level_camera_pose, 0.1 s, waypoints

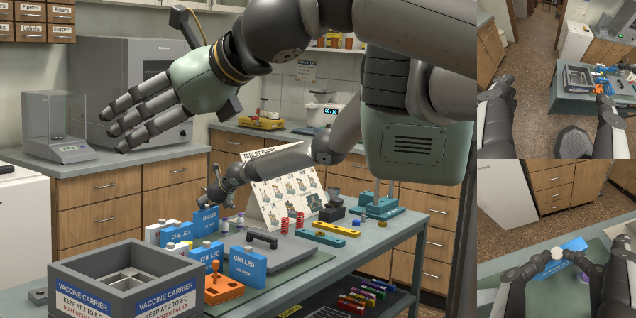R -79 565 1924, -42 64 65, 83 -2 56, 15, tips 0 -17 144, 23 94 137, 0 16 145, -23 94 137. L -97 111 786, -59 52 62, 65 -14 74, 126, tips 0 76 145, 23 -74 147, 0 -74 147, -23 -74 147. Base. Camera 678, 1 20 98, 100 -5 0
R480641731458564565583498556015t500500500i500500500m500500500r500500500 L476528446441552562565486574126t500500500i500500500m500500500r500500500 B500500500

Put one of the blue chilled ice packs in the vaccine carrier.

R480641731459564564583497556001t500509496i500498502m500484493r500498502 B500501500
